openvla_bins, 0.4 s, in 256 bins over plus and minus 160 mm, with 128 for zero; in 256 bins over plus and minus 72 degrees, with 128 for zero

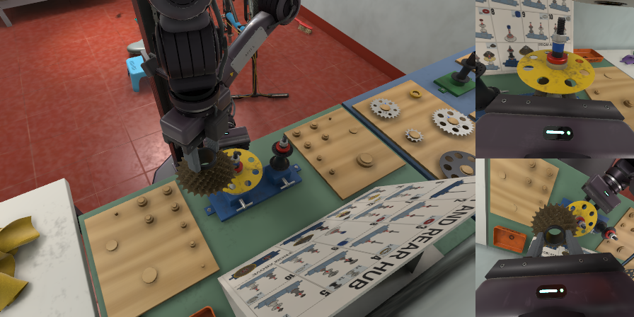R -60 -6 496, -1 60 80, 55 -66 51, 43. L -6 43 664, 24 88 -41, -97 19 -15, 24. Base. Camera 653, 0 -61 -80

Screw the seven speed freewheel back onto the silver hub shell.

164 100 152 128 112 106 78 128 128 128 128 128 128 0 128 128 128
